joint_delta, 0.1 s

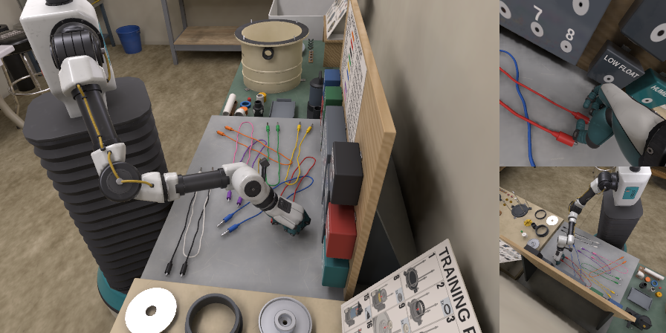R joints -2 42 86 25 -49 42, 437 -526 792, 8 12 -99, 82 -58 0, 13, tips 17 27 106, 18 67 107, 6 44 74, -10 40 66, -22 39 59. Torso joints 379. Base. Camera 123 -1119 1583, 25 73 -64, 93 -36 -5

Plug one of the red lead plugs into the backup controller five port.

R515490479499506485501t500500500i500501500m500500501r500500500l500500500
